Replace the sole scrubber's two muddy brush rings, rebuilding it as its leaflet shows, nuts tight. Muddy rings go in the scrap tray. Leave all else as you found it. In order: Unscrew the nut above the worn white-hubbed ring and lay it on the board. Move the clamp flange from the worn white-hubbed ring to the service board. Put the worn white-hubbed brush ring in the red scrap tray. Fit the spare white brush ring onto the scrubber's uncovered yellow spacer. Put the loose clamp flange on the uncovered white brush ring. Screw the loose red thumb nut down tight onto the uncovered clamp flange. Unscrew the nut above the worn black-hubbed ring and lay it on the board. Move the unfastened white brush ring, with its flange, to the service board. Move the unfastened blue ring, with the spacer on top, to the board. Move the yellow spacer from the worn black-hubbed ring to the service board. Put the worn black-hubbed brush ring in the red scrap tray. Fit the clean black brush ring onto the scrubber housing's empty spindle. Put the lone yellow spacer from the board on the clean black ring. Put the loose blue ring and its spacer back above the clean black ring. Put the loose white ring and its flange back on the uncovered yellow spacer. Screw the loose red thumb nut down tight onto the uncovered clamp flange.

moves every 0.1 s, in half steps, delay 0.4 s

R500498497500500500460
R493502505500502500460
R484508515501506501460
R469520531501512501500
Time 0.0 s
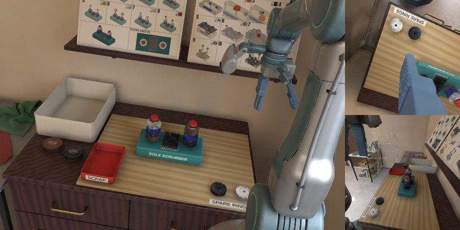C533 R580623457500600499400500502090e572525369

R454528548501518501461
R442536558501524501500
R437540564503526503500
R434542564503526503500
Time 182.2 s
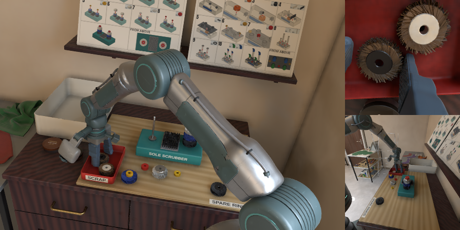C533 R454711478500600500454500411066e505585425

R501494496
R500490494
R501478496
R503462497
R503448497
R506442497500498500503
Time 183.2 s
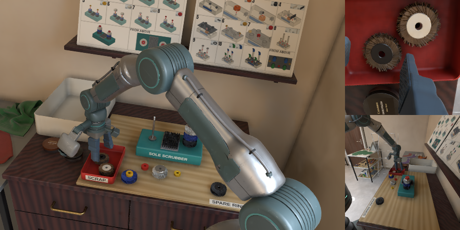C533 R453703477499600501454500411065e507581423

R606496472500490500500
R609498472501490499500
R608500473500492497500
R606500472499492499500
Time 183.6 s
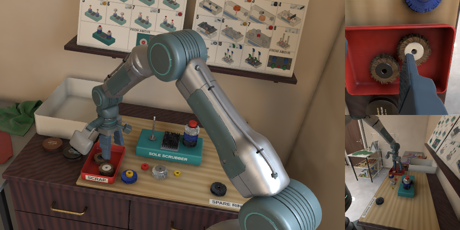C533 R466699474500600500458500409068e513571421

R608502473499490499500
R609504472499490499500
R609504472500492497500
R606504472501492499500
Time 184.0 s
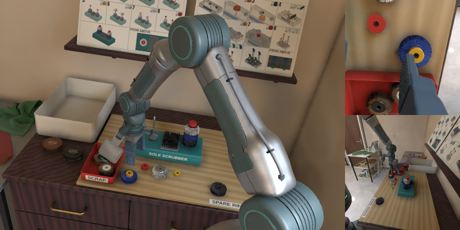C533 R489699469500600501464501407068e524561420

R606504472500490500500
R609504472499490499500
R609504472500492497500
R608506473500492497500
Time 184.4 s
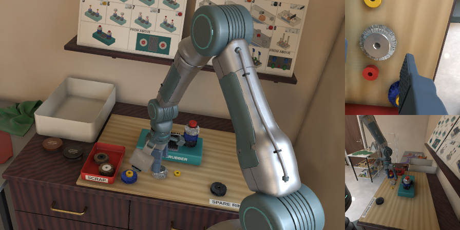C533 R511700463500600501471500404068e534554420

R608506473501490499500
R608506473500490500500
R603506472499492499500
R594506477500492497500
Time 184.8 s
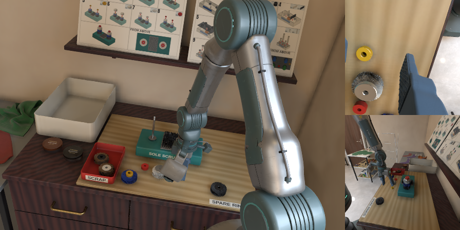C533 R534701458499600501478500402068e546550421

R573504482500494497500
R550502486500496497500
R525500493
hold
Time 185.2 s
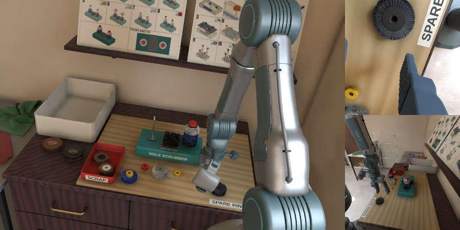C533 R555703452499600500485500401068e559548422

hold
hold
hold
hold
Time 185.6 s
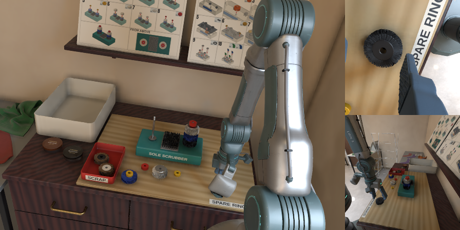C533 R564704450500600500488500401068e566548423

hold
R499498499
hold
hold
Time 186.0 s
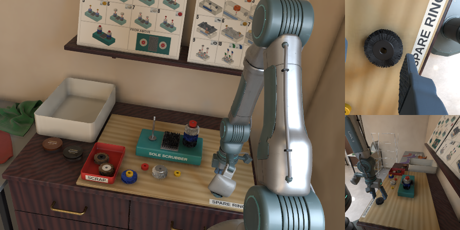C533 R564704450500600500487500401068e566548423

hold
R504504496
R507512495
R507518495
R504524498
R503526497
